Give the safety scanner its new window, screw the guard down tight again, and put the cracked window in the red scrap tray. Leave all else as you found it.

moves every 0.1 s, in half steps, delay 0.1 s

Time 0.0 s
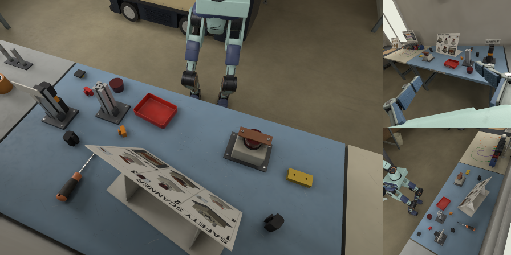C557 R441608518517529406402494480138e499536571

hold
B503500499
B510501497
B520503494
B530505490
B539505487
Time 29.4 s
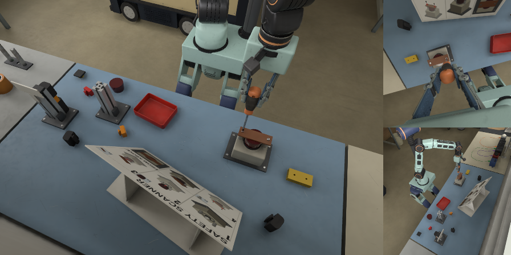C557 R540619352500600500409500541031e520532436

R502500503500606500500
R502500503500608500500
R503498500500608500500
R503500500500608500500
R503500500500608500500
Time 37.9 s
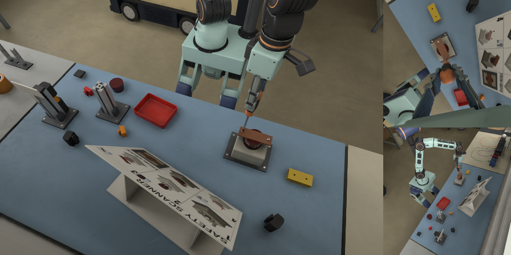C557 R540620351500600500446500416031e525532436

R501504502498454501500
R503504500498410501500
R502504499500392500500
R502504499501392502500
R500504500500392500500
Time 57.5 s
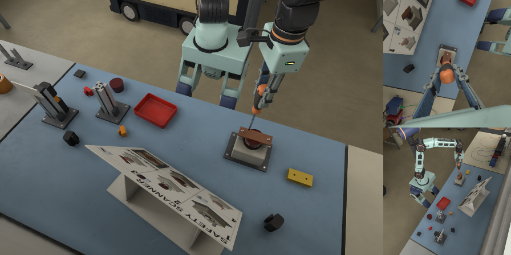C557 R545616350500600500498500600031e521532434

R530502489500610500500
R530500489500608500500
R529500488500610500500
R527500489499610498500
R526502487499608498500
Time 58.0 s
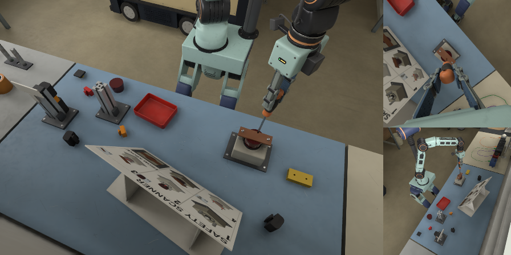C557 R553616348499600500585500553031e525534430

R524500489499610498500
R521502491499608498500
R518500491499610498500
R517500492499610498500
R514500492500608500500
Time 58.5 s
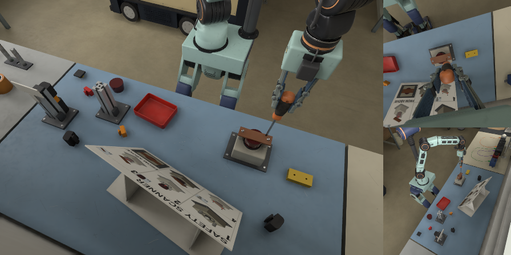C557 R559617345500600500589500454031e529535427

R508500494500608500500
R502500499499610498500
R499500498499608498500
R499498498500608500500
R499500498500602500500
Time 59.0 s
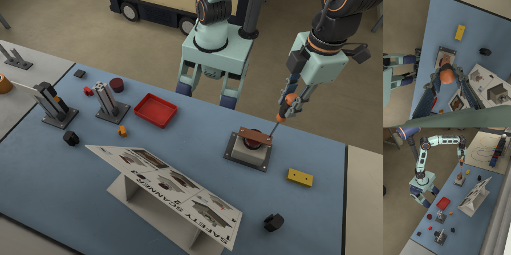C557 R560617343500600499507499400031e532536426

R500500500500566500500
hold
hold
R500500500500500500500
hold
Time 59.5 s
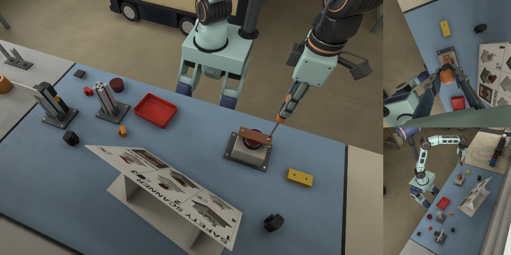C557 R560617343500600500459500409031e534536426

hold
R498504501
R498510501
R500512500
R500512500500502500500
R500512500
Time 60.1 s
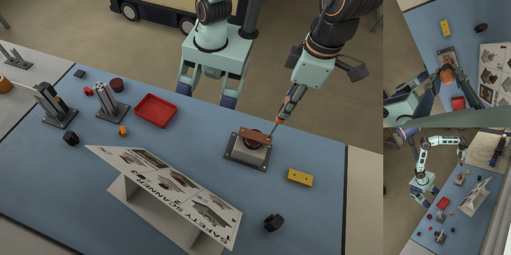C557 R560619343500600500459500409031e534536426

R500512500500492500500
R500506500500454500500
R500504500500414500500
R501504502500396500500
R500504503500390500500
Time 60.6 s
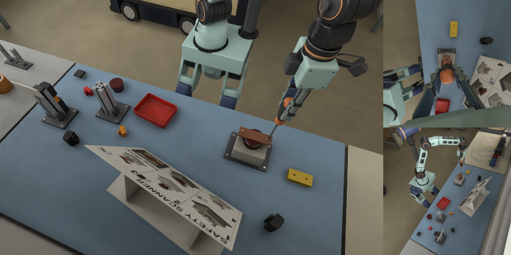C557 R560620343500600500499500400031e533536426

R503504500501390502500
R501504502501390502500
R501504502501390502500
R498504504500392500500
R498504504500392500500
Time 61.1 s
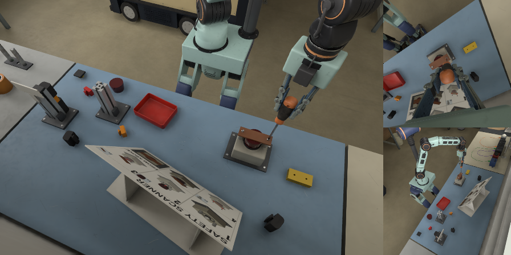C557 R561620344500600499585500447031e530536425

R500504503501390502500
R498504501501388502500
R497504502501390502500
R497504502501392502500e496502495
R497504500501390502500
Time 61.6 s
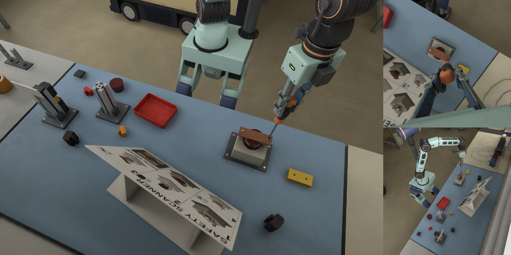C557 R560620344501600499590500545031e527536425

R499504498502390503500
R496504498501390502500
R495504504498392501500
R497504502498390501500
R497504500500390503500
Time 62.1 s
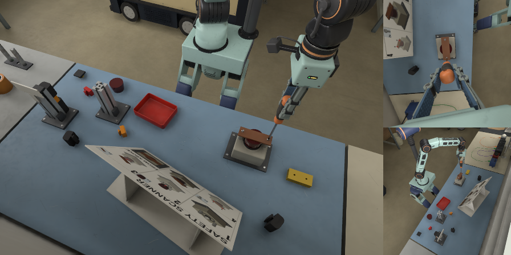C557 R560620345501600499509501600031e524536424

R498504494502390503500
R498504497501392502500
R497504500498390501500
R497504500498392501500
R498502497500400500500
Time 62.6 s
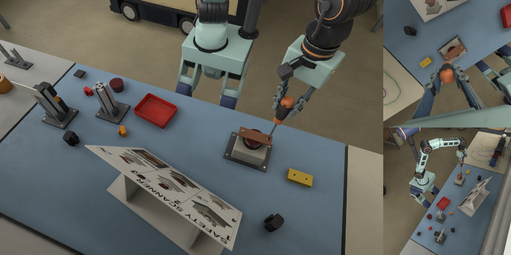C557 R560620344500600500420501560031e521537422

R499492496501436502500
R497482500500482500500
R501484502498540501500
R498492501500586500500
R502498503500604500500
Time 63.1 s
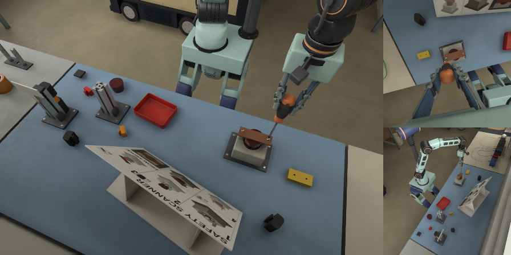C557 R560618344500600500412500547031e520537422

R502500503500606500500
R502500503500606500500
R503500500500606500500
R503500500500608500500
R501498502499608498500
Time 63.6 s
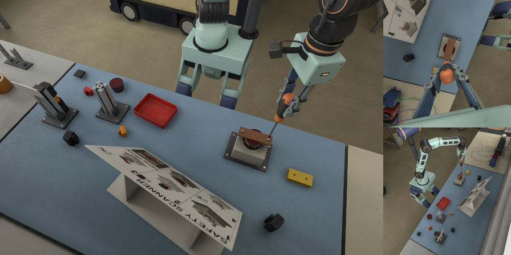C557 R560618344500600500493500600031e523536424

R501498502499606498500
R503500500500608500500
R500500497502608499500
R502500496502608499500
R502498499500606500500
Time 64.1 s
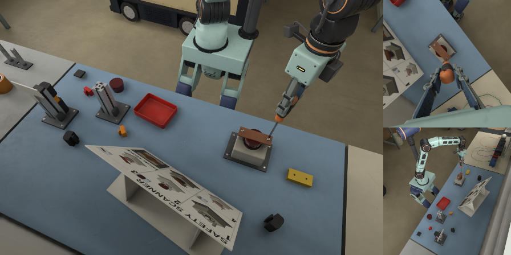C557 R560618344500600500581500558031e526536425

R502500499500608500500
R500500497500608500500
R500500497500606500500
R499500498500608500500
R498500501499610498500
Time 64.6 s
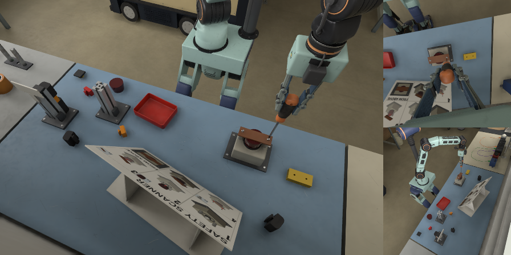C557 R561618344500600500593500462031e529536425

R498500501499608498500
R499500498500606500500
R500498497500606500500
R499500498500608500500
R497500500500610500500
